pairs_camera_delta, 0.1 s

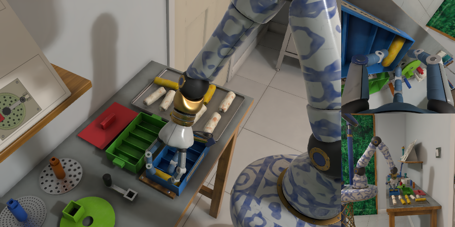R -14 157 828, -28 91 29, -45 14 -88, 49, tips 0 -33 147, 28 16 147, -28 16 146. Base. Camera 754, -1 -70 -72

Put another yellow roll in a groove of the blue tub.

position x=+0 y=-11 z=-9 grip=+1 thumb thumb_x=+0 thumb_y=+0 thumb_z=+0 index index_x=+0 index_y=+0 index_z=+0 middle middle_x=-1 middle_y=+0 middle_z=+1 | base forward=+0 left=+0 turn_left=+0.0
